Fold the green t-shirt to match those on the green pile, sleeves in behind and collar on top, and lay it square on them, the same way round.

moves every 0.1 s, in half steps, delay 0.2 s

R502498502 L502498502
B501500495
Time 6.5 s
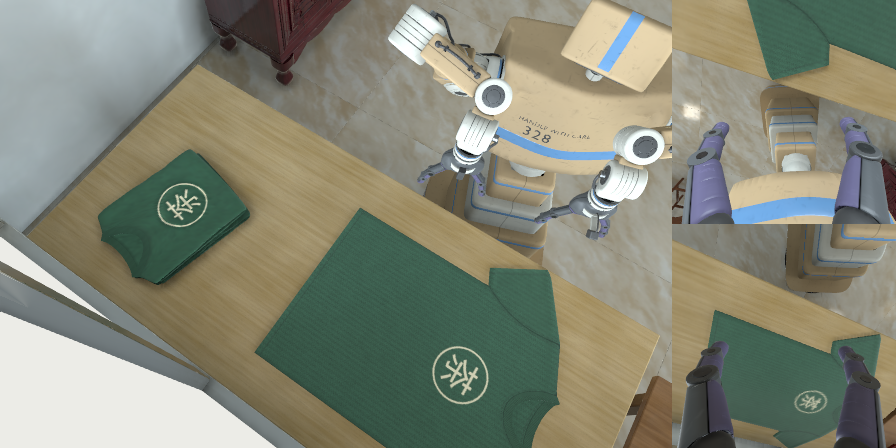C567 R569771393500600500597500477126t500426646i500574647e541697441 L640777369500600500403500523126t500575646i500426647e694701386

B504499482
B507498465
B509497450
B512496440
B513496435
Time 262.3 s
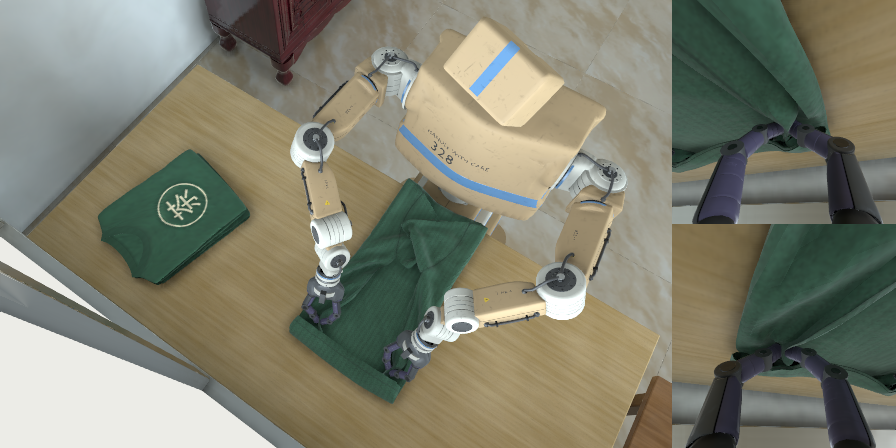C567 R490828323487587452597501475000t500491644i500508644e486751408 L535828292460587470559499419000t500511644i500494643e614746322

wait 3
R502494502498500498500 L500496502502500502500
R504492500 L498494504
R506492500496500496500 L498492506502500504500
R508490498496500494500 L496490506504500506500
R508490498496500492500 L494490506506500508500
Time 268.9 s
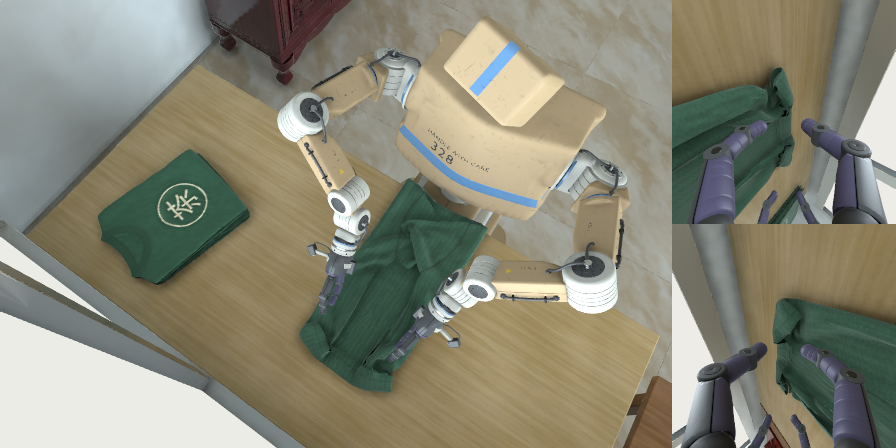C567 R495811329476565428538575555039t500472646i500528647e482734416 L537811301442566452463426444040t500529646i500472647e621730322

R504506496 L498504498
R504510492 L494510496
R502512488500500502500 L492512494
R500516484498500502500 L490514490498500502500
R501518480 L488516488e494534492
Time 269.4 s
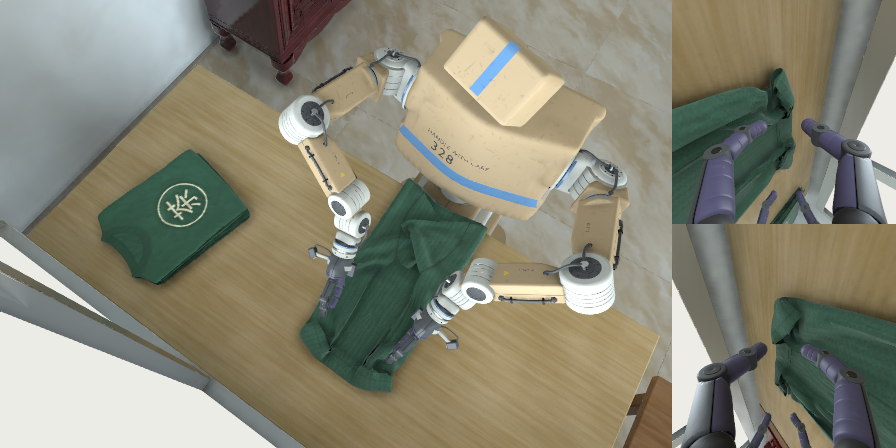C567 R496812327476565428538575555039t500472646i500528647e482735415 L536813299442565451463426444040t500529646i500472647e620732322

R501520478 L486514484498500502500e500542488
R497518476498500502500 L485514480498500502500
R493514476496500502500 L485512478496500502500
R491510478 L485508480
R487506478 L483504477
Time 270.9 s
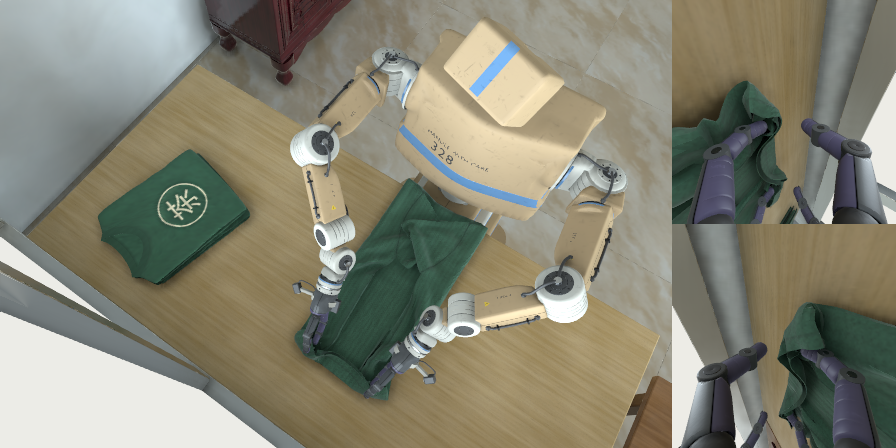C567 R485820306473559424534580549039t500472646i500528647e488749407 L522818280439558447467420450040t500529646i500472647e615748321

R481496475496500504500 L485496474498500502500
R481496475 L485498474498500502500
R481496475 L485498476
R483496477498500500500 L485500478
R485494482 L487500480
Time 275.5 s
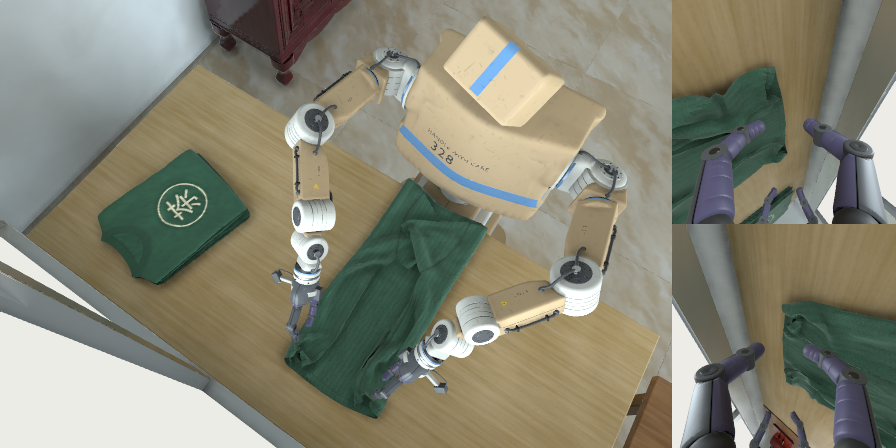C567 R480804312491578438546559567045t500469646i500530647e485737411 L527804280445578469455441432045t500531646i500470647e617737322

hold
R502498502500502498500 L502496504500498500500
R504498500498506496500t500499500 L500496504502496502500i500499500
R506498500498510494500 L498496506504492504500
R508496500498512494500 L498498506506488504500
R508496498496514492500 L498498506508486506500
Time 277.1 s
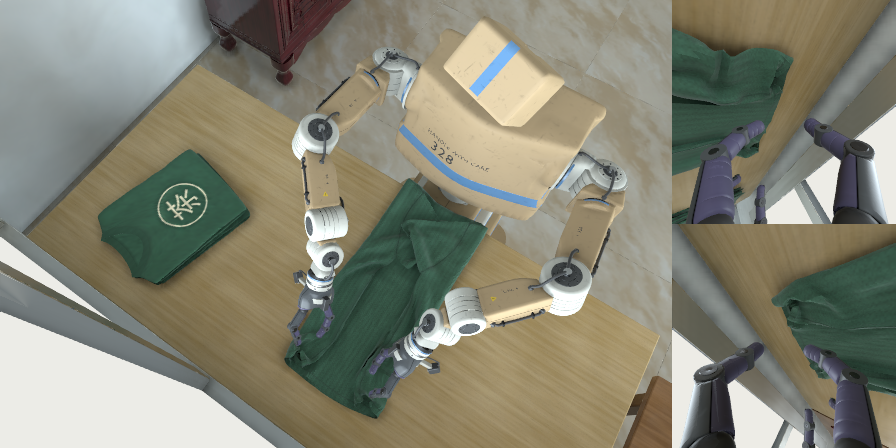C567 R485805308484575436580548536046t500468646i500531647e488742407 L522805283447575462496453412046t500532646i500469647e613741323

R508504494494526486500 L494504506512476510500
R506504496494524486500 L496506502510476508500
R506506496494524486500 L494506504510474510500
R506508496494526486500 L494506504512474510500
R506508494494526486500 L496508504512476510500t500501500
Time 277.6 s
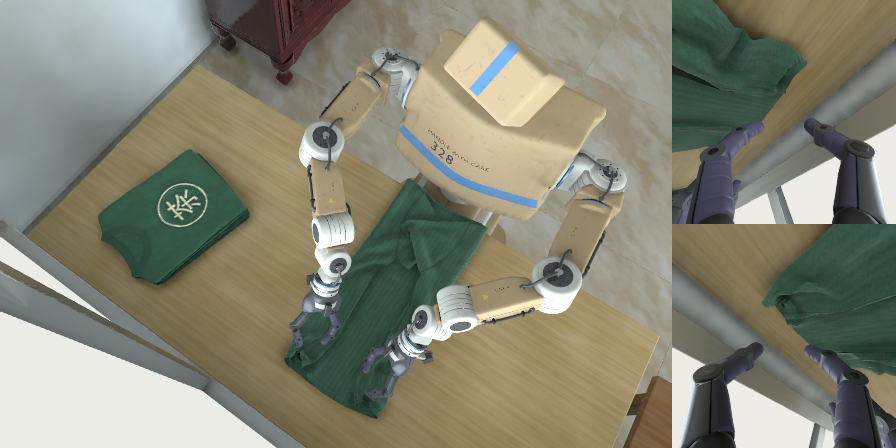C567 R486807306479575437592537513048t500467646i500532647e492745404 L520807283449575458521463410047t500532646i500468647e609744324

R504508494494524486500 L496508502512476510500
R504510496494524486500 L496510504512476510500
R504510496494524486500 L496512502512474510500
R502512498496524486500i500501500 L496512502510474510500i500499500
R502512498494526486500 L496512502510476510500
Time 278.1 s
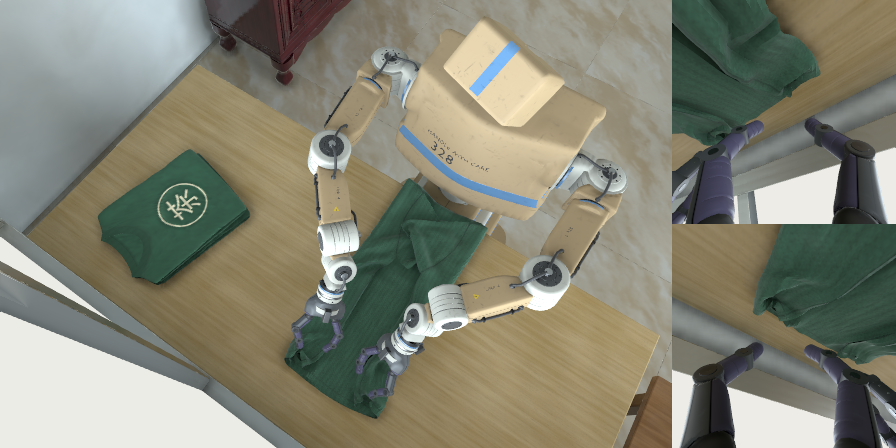C567 R487810303475575438597524490048t500467646i500532647e496749401 L519810283452575455545476414048t500533646i500468647e606748327

R502512496494526486500 L498512502512476510500
R502514496494524486500 L498514500512474510500
R500514498494524486500 L498516500512476510500
R500516500494524486500 L498516500510476510500
R500516500494522488500t500499500 L500516500510478508500t500501500
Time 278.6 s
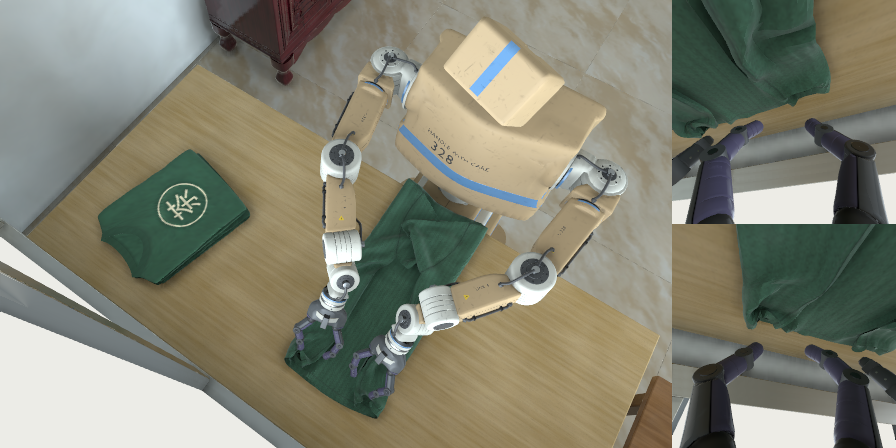C567 R487814301471576441594510467049t500467646i500533647e503753398 L517815282456576452566490425049t500533646i500468647e601752330

R500518500496516492500 L500518500506484506500
R500526500498510494500 L500524500504490504500
R500530500498504498500 L502532498
R500534500 L500536500
R500532504e512528500 L502532502e481524519
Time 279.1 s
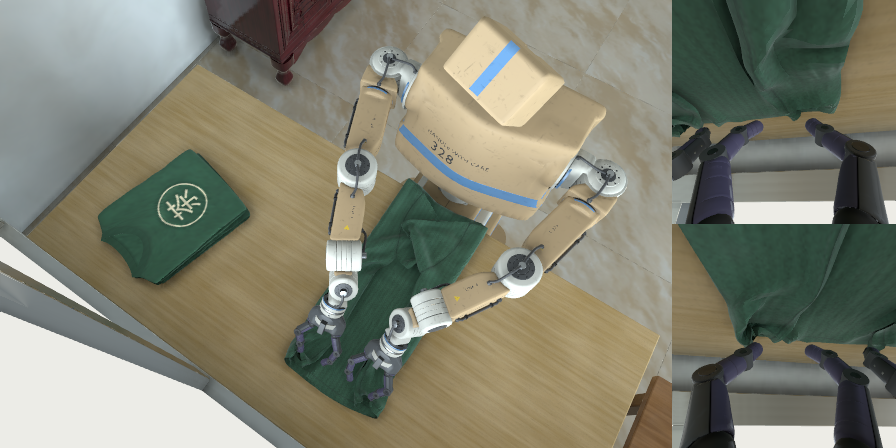C567 R486821300470577444588500453049t500467646i500533647e512757394 L516821281459577451577499436049t500533646i500468647e596757334

R500526508t500501500i500499500e494520504 L502522502i500502500
R496510514t500504499i500494499e484512508 L504504502t500496500i500507499
R500504512t500503500i500497500e482512505 L508508504i500503500
R498496510500500500500t500507499i500490498e484508506 L510498500t500494499i500509498
R498496510t500503500i500498500e484508506 L510496502t500497500i500501500
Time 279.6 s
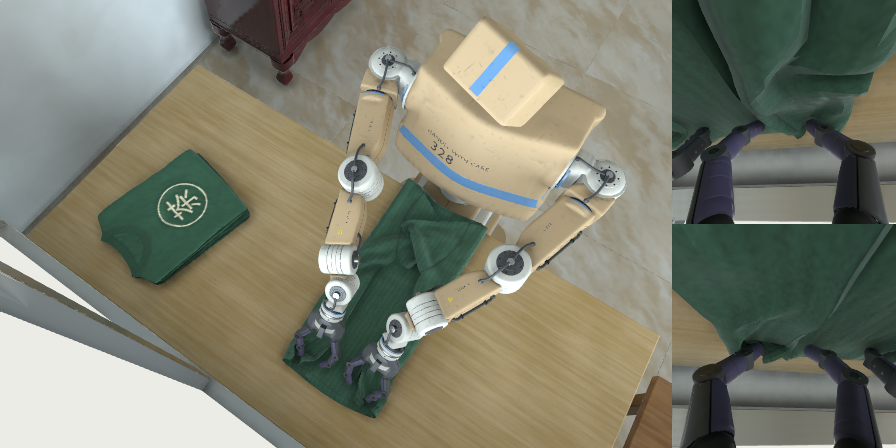C567 R486828299469576443588500453045t500469646i500530646e515763394 L516828280459577451576499436044t500532646i500471647e593761338

Rt500505499i500492498e486508506 L508496500t500496499i500507498
R500496510t500501501i500501501 L508496502t500491498i500513497
R498496510t500503500i500495500 L508496502t500486496i500520494
R498496510t500502501i500501501e492506504 L508496502t500485496i500520493
Rt500506499i500491498e492508504 L510496502i500514496
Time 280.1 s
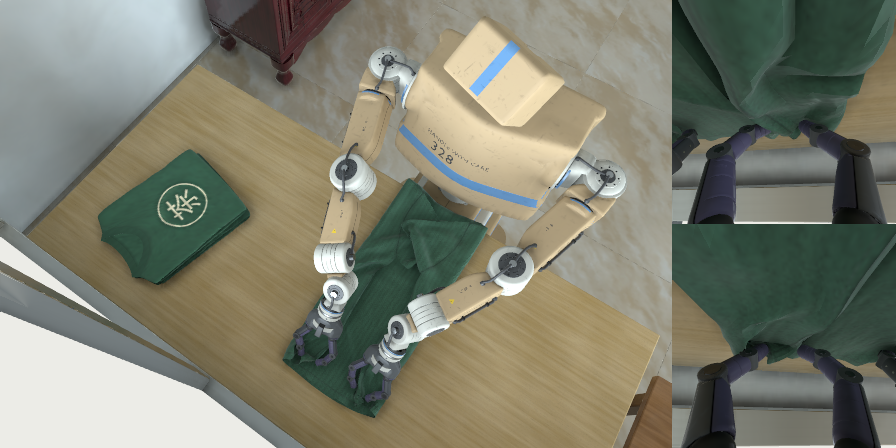C567 R485828300469577444588501453033t500474645i500524646e511765396 L516828280459577451576499436025t500523644i500482644e594761337

R500496510t500513496i500481494 L510496500t500496500i500505500
R500496510t500517494i500475490 Lt500501502i500497503
R498496510i500481493 L508496502t500505503i500490504
R498496508t500505499i500493499 L508496502t500508503i500486505
R498496508t500502501i500498501 L508496500t500505503i500489504
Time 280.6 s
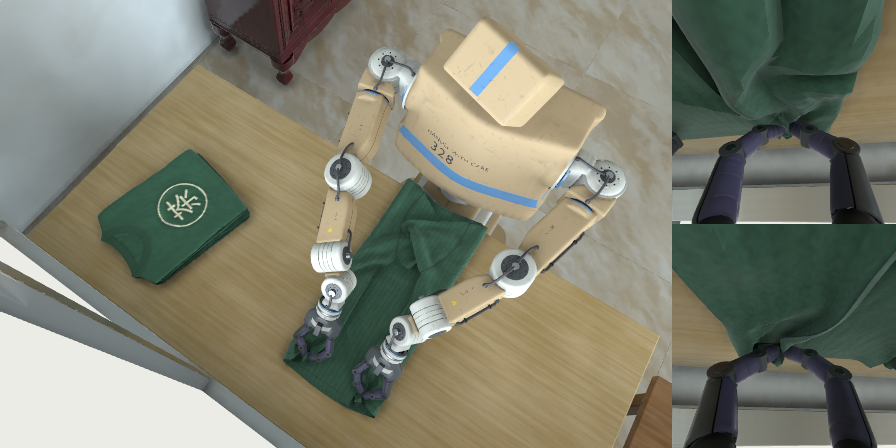C567 R484828300469577444588501453001t500488642i500506640e508766397 L517828279459577451576499436003t500513643i500494642e595761336

Rt500500501i500501502 L508498500
R498496510t500495503i500512505 L510498502i500498501
Rt500494503i500514505 L510496502t500494498i500509497
R498498510i500508504 L508496502t500488495i500519493
R500496508t500501500i500496499 L506496502t500482492i500527488
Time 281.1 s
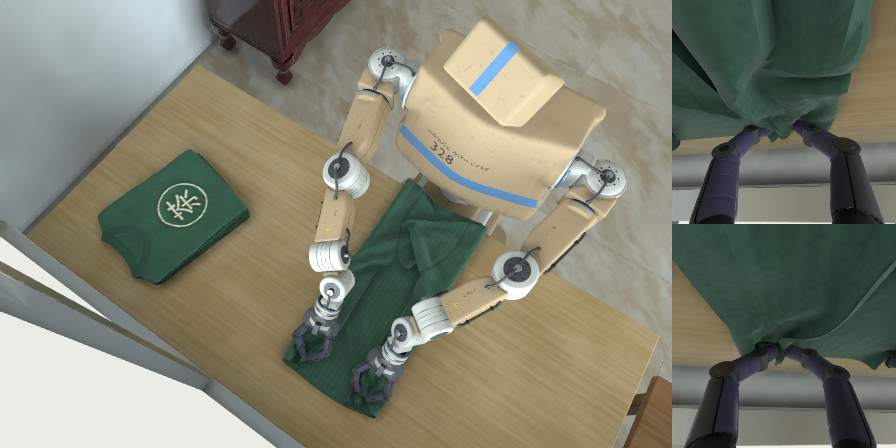C567 R483828301469577443588500453009t500485645i500511645e507766397 L518828278459577451576499436020t500518646i500482646e597761335

R498496510t500507497i500485495 L508496502t500482492i500525487
Rt500514494i500476489 L508496502t500485493i500521489
R498496508t500520490i500471484 L508498500t500484493i500523488
R498496508t500518491i500475485 L508498500t500482491i500525486
R498496510t500518491i500475485 L508496500i500526485
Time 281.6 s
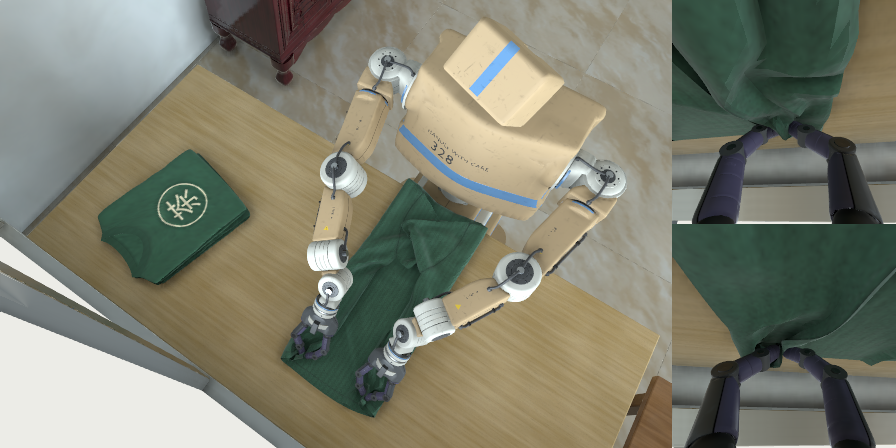C567 R482828302469577443588501453000t500489643i500505643e505767398 L519828278459577451576499436000t500510643i500493643e598761333

Rt500518491 L508496502t500481490
R500496508i500474484 L508496502i500527484
Rt500518491
R500496506
hold
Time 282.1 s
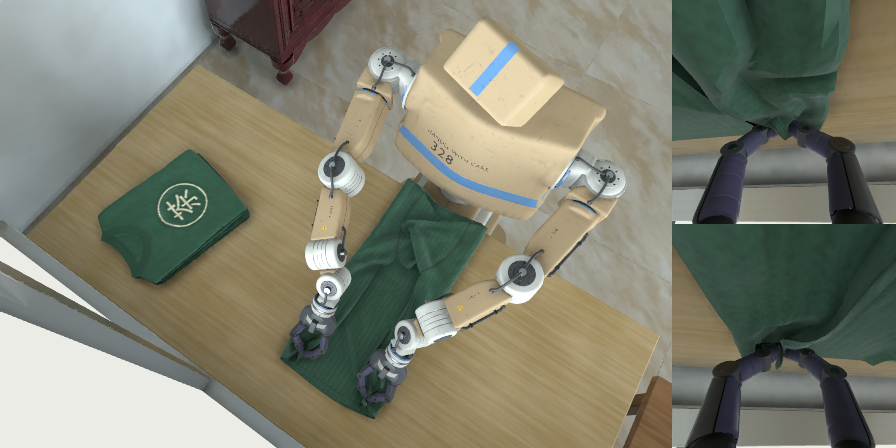C567 R481828302469577444588500453000t500490643i500505643e504767398 L520828277459577451576499436000t500510644i500494643e599761332

hold
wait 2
R504496508
R504496510 L508496504
R502496510
hold
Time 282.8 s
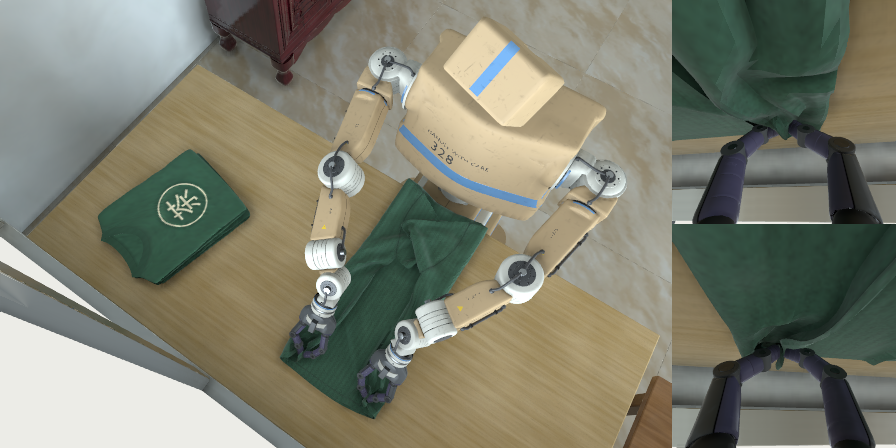C567 R481828302469577444588500453000t500490643i500505643e504767399 L520828277459577451576499436000t500510644i500494643e599761332

hold
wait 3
R504494506498500500500 L504496504500500502500
R504492504496500498500 L502494504500500504500
R504490502494500496500 L500490504500500508500
R506490500492500496500 L496488504502500510500
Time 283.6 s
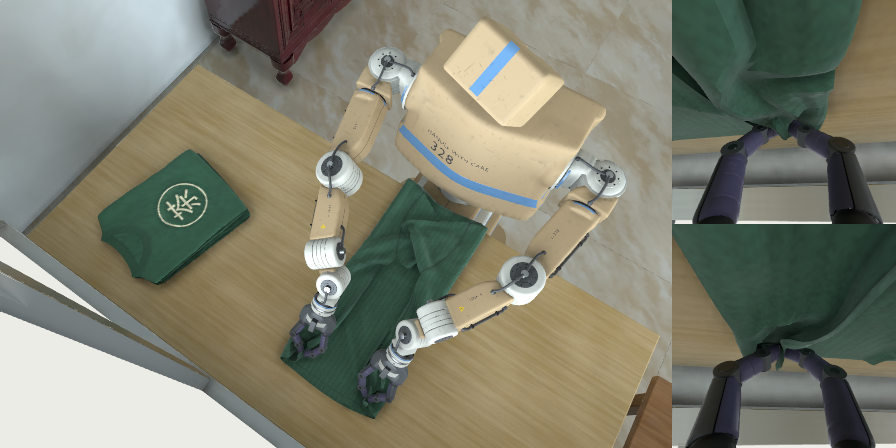C567 R481828303469576443588500453000t500490643i500505643e502768399 L521828277459577451577500436000t500510644i500494643e600761331

R506490500490502496500i500473484 L496490504502498512500t500480490
R508492500488502496500 L494492506500498512500
R508494498488500496500 L492492504500500512500
R508496496488500494500t500519490 L490496504502500512500
R508496498488500494500 L492498504502500514500
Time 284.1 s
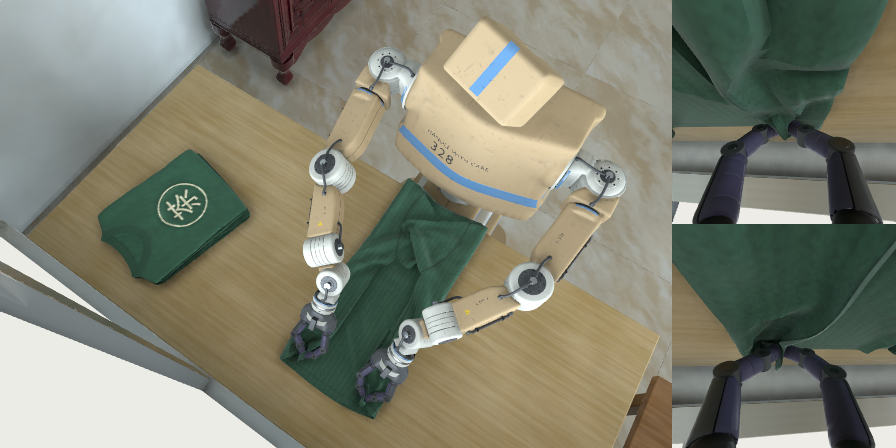C567 R482826301471573438587493452000t500490644i500505643e498770402 L519826277453573451577507436000t500510644i500494644e604762328

R508496498488500494500i500473483 L492498506500500514500i500528483
R510498496488500496500 L490496506500500514500
R510498496488502496500 L488496506502500512500
R510496494488502494500 L486498506502498512500
R508496494488500494500 L486498508500498514500
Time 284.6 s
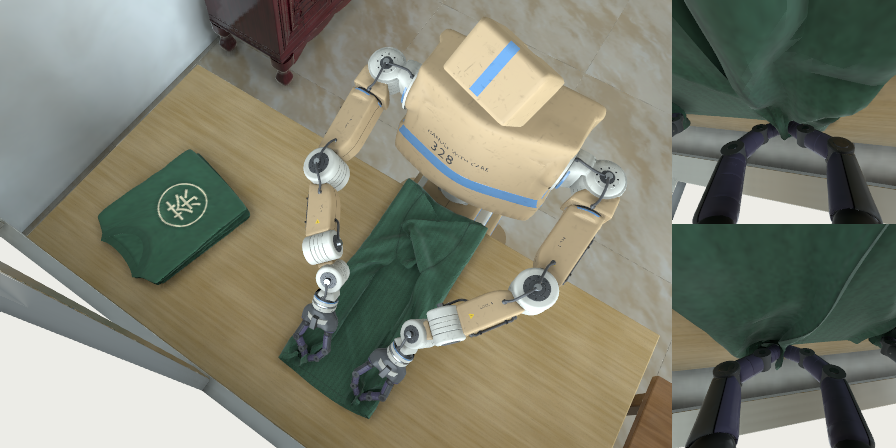C567 R484826299475567430587484453000t500490644i500505643e495774405 L515826278444567451576516437000t500510644i500493644e607765326

R508498494488500496500 L488496506500500512500
R508498496490500496500 L490498506500500510500
R508496498492500498500 L490498506500500508500
R506496498494500498500 L494496504500500506500
L498496504
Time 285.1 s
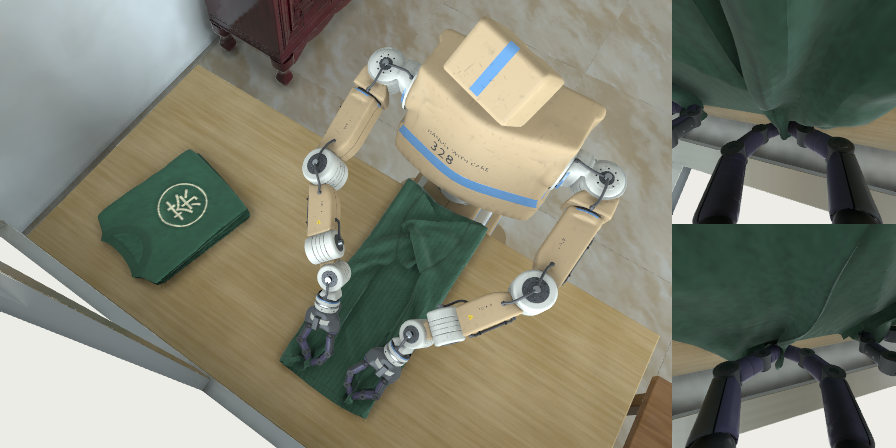C567 R486826297477561424585475454000t500490644i500505643e494778407 L511826278438561451574525438000t500510644i500493644e608768327

L502496504500500502500
hold
hold
L502498502
hold
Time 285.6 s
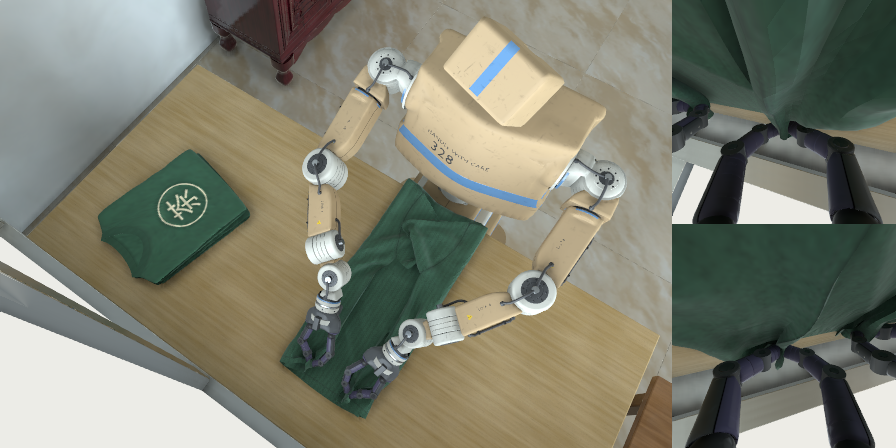C567 R486826296478560423585473455000t500490644i500505643e494779408 L509826279436560451573527438000t500510644i500493644e608769327

R502498502
R500498500
hold
R502494502
hold
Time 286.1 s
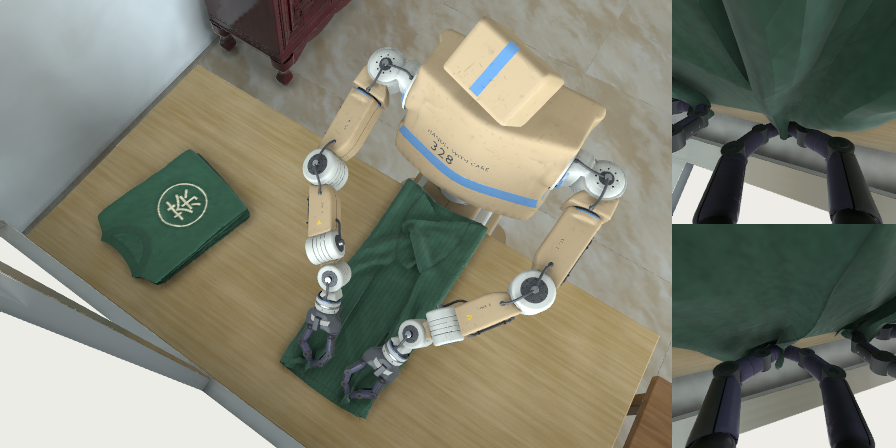C567 R486826296478560423585473455000t500490644i500505643e494779408 L509826279436560451573527438000t500510644i500493644e607769327

hold
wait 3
R500496504t500516492i500477486 L504496502t500483491i500524486
Rt500506498i500491496 L504494502t500494497i500510495
R500494504t500495502i500508502 L504494502t500505501i500494502
R500494506t500491502i500514503 L504494502t500509502i500488503
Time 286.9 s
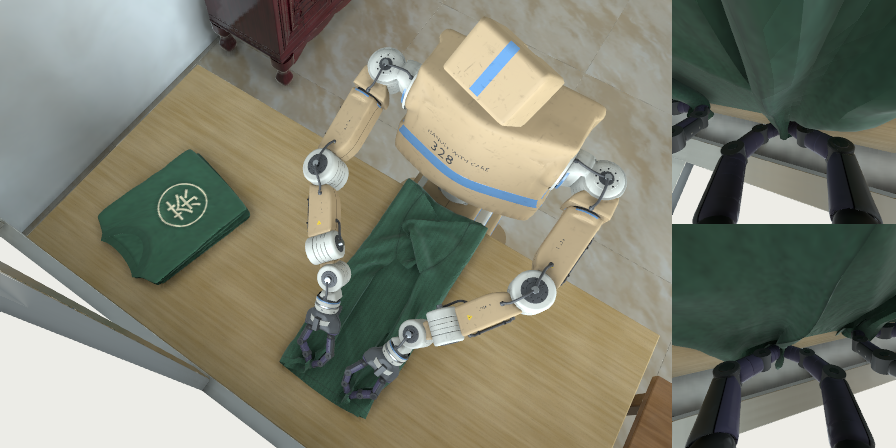C567 R486826296478560423585473455000t500490644i500505643e494779407 L510826279436560451573527438000t500510644i500493644e607769327

Rt500487502i500518503 L506494502t500512502i500483503
R500496504t500493501i500511502 Lt500508501i500488502
R500494504t500494500i500508500 L504494500t500506500i500492500
R500492506i500504500 L504494500i500496500
R500486508500496502500 L506486502500504498500
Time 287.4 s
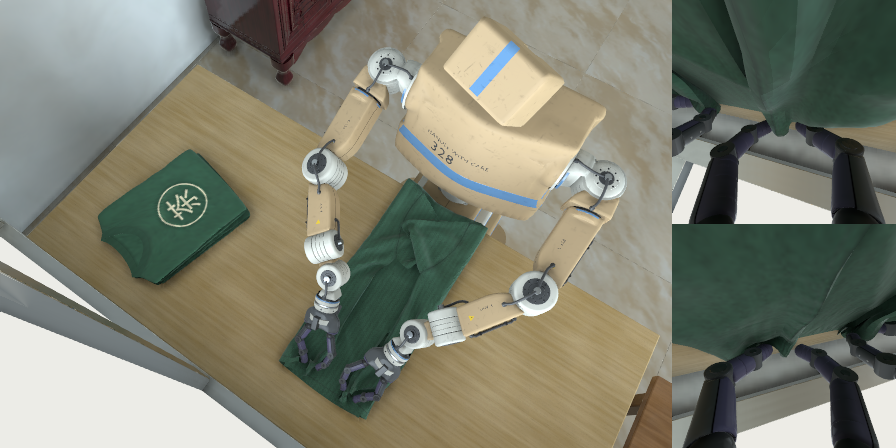C567 R486825296478560423585473455026t500478646i500521647e493779408 L510826278436560451573527438027t500522646i500479647e608769326

R500478510502492504500t500497500i500502500 L510478504498508496500t500502500i500498500
R498468512504486506500t500498500 L512468504496514494500i500498500
R498466514506480508500t500497500i500503500 L516464502494520492500t500503500i500497500
R494470514506478508500i500502500 L516468498492522492500
R490478512506476510500t500498500i500503500 L514480494492524492500t500503500i500497500
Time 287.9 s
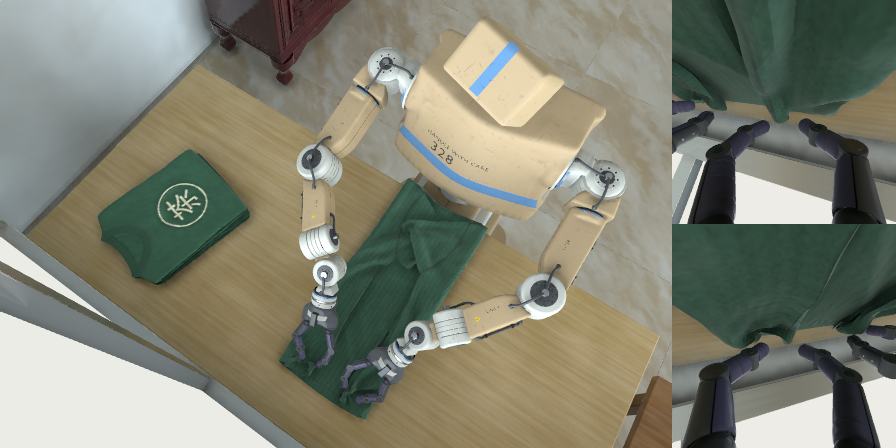C567 R485821298482560422589477461034t500474646i500525647e490777409 L512821278435561455569523431034t500526646i500475647e611766324

R486484510506476510500 L514486492494524492500
R486488510506476510500t500498500i500503500 L516488492494524490500t500502500i500498500
R484490510506476510500i500502500 L518488491492524490500
R484490512508476510500t500497500i500502500 L518490491492524492500t500502500i500498500
R482490509506476508500t500498500 L518490493494524492500
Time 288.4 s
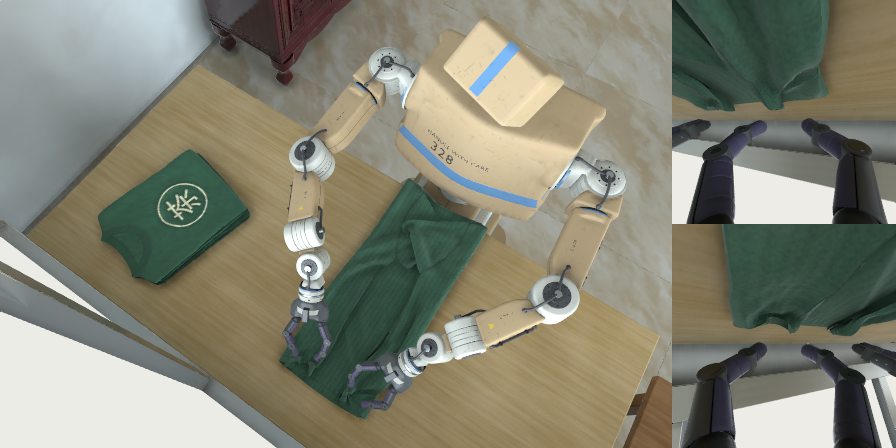C567 R482816300493563423597487481041t500471646i500529647e486771411 L515817276431564466554513416041t500529646i500472647e615760321

R480494507506476510500t500498500i500502500 L520492491494524490500t500502500i500497500
R480496505506476510500 L518494491492524492500i500498500
R482494505506478508500t500498500i500502500 L518494493492522492500t500502500i500498500
R486498506504484506500t500499500e559468456 L516496494496516494500
R490492506502490506500e549482467 L512496496498510496500
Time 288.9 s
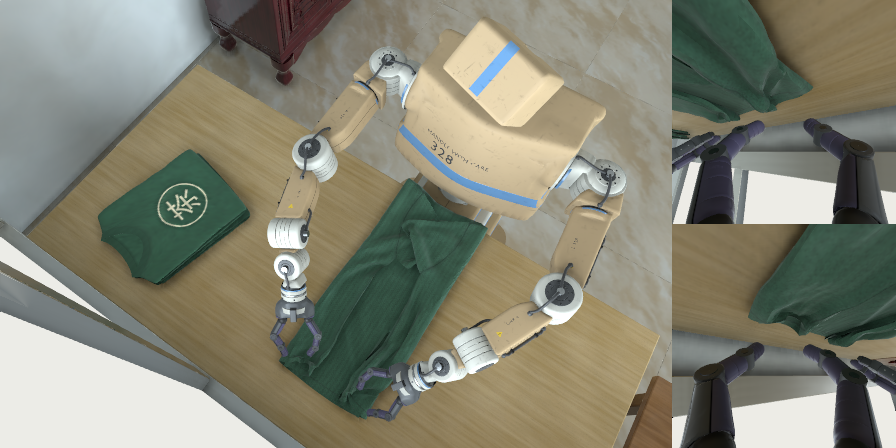C567 R476816301505568426600497503046t500468646i500531647e488763407 L520816273430568477534503406046t500531646i500469647e615757321

R494490510 L508496500498506498500
R500492510
hold
hold
hold
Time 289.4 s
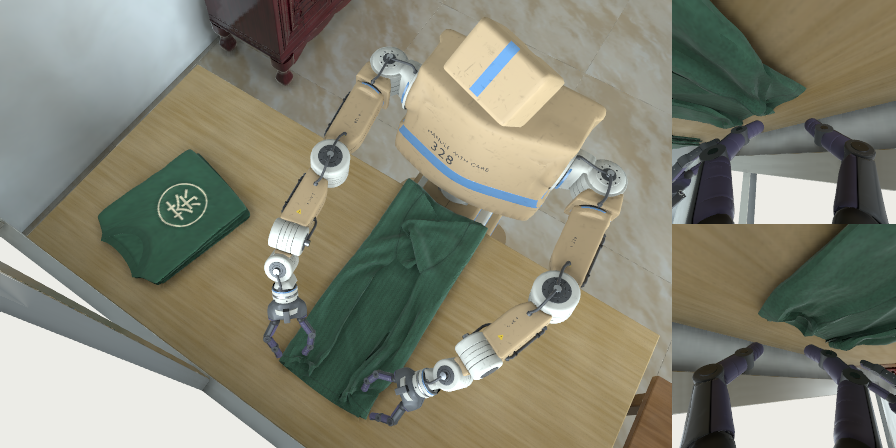C567 R473815301508569428599500510047t500468646i500532647e497758401 L521816272430569481527501404048t500533646i500468647e614756321

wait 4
R508500508 L500502508
R508506508t500499500i500501500 L498506510t500501500i500499500
R510512508 L496510512
R512516506 L496514512t500501500
R512516506t500499500i500501500 L496518512i500499500
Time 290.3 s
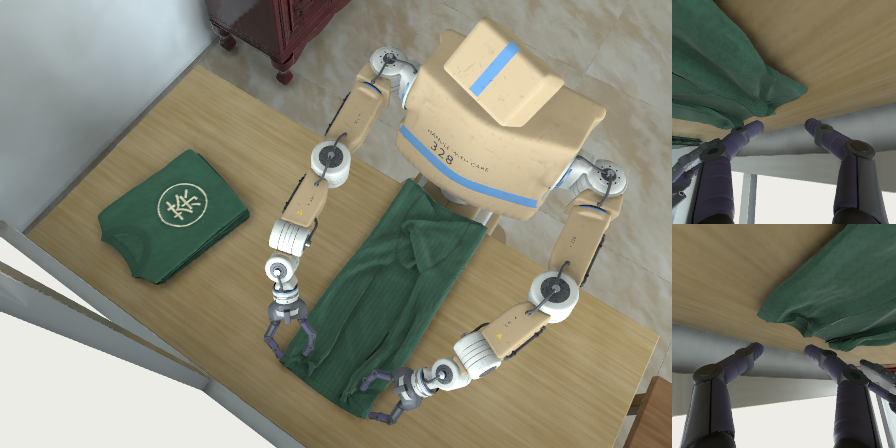C567 R474816301507569428600500510048t500468646i500532647e497759400 L520816273430569481527501404048t500533646i500468647e613756322

R510516506t500499500i500502500 L496518510t500501500i500499500
R506518508 L496518510
R506520508t500499500i500501500 L498520510i500499500
R506518508500500500500 L502520508
R506518508 L504518506
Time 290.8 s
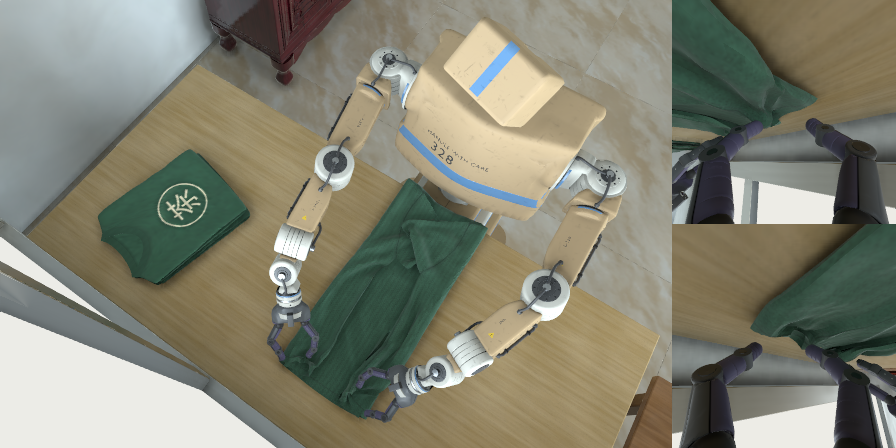C567 R475822300508569428600499510051t500466646i500534647e499762400 L518822274430569481527501404050t500534646i500467647e610760323

R504518508 L504518506
R504516508 L504518506
R506512508 L506514504
R506506510 L506510504
hold
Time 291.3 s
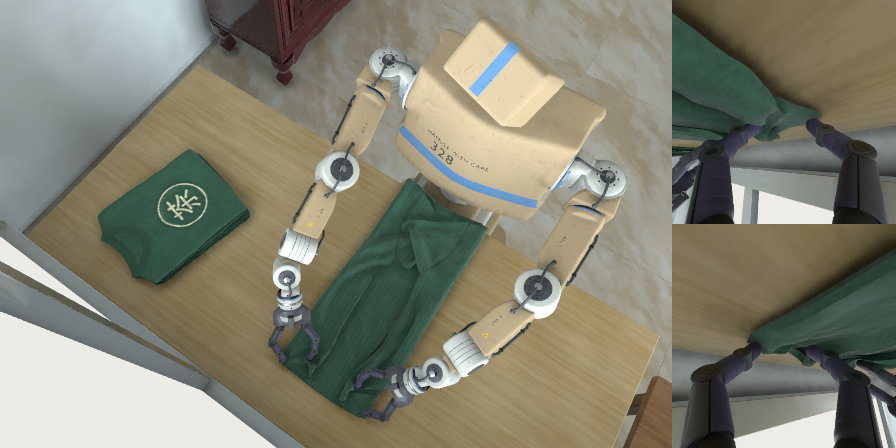C567 R475828300508569428599499510051t500466646i500534647e501767400 L518828275430569481527501404051t500534646i500467647e608764325

R504500510
R504500508
Ri500499500 Li500501500
Rt500505499i500492499 Lt500494499i500508499
Rt500510498i500485497 Lt500489498i500516497
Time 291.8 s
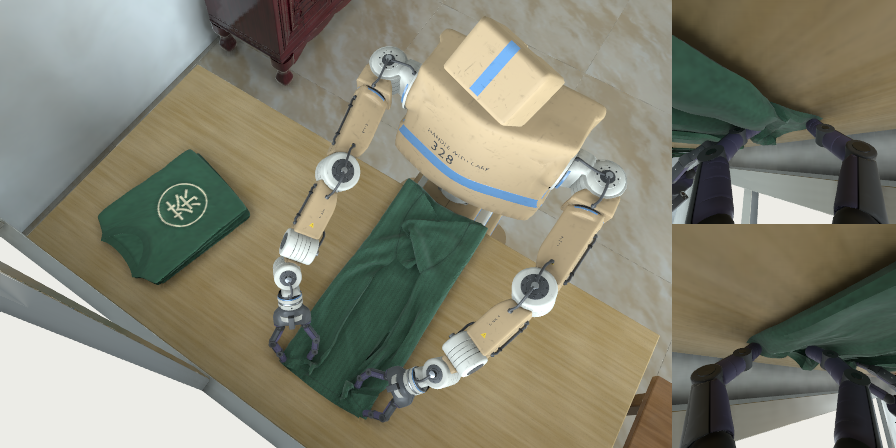C567 R476829300508569428600499510051t500466646i500533646e501768400 L518829275430569481527501404051t500534646i500466646e608765326

Rt500513498i500481496 Lt500486497i500520495
Rt500511498i500484496 Lt500489498i500517496
Ri500491499 Lt500494500i500508499
Rt500503500i500497500 Lt500498501i500502501
Rt500499501i500502502 Lt500502501i500497502
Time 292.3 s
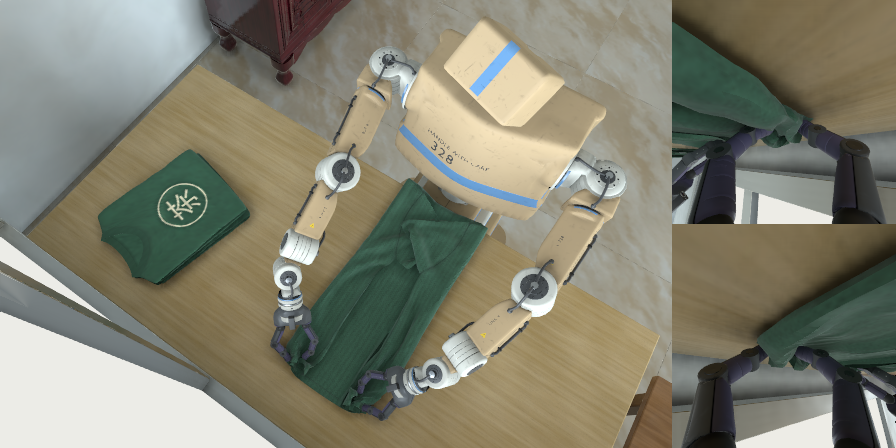C567 R476829300508569428599499510024t500478644i500518643e501768400 L518830275430569481527501404022t500521643i500483643e607765326

Rt500494502i500508502 Lt500506502i500492503
Rt500492502i500511503 Lt500509502i500489503
Rt500492502i500512503 Lt500508502i500488503
Rt500494502i500511503 Lt500507501i500489502
R506498508t500496501i500510502 Li500490502
Ri500509502 Lt500504500i500491501
